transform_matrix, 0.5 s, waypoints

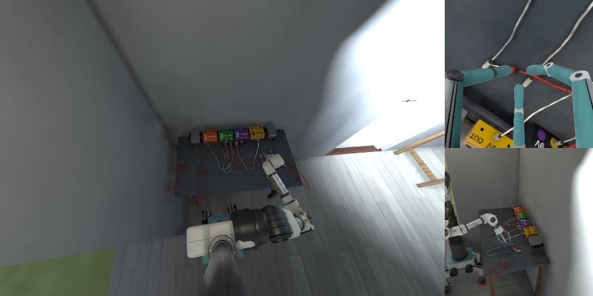R 483 -458 55, 44 -16 -89, 3 99 -16, 28, tips 0 -20 199, 17 10 199, -18 10 200. Base. Camera 38 -20 1188, 47 -7 -88, -15 -99 0
matrix: -0.898 0.030 0.438 0.483 -0.042 0.987 -0.155 -0.458 -0.437 -0.158 -0.885 0.055; gripper: 0.028; thumb: 0.000 -0.020 0.199; index: 0.017 0.010 0.199; middle: -0.018 0.010 0.200
base: 0.000 0.000 0.000

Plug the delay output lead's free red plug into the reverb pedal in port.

matrix: -0.787 0.568 0.240 0.511 0.547 0.823 -0.155 -0.468 -0.285 0.009 -0.958 0.053; gripper: 0.027; middle: -0.017 0.010 0.199
